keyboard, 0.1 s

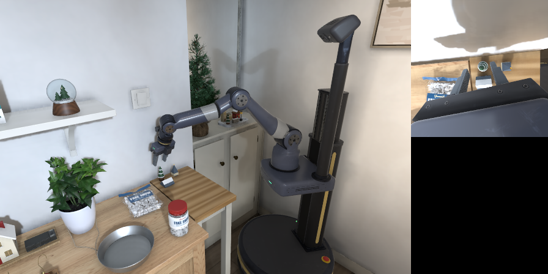R -237 536 1041, -30 93 23, 64 2 77, 50. Base. Camera 648, -1 37 93, 100 2 0

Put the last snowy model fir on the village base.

> a1 f9 w2
